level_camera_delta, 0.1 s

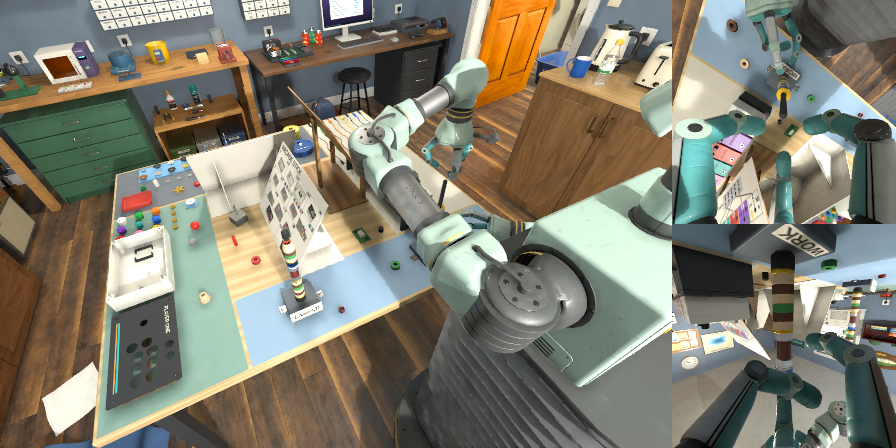R 335 714 696, -93 17 33, -37 -50 -78, 50, tips 0 28 102, 31 18 147, -30 18 147. L 275 512 719, 0 100 0, 0 0 -100, 44, tips 0 31 132, 26 -15 132, -26 -15 132. Base. Camera 857, -4 70 71, 100 5 0

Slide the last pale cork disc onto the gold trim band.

R504504505495501498501t500500500i499500501m500500500 L500500500t500500500i500500500m500500500 B500500500
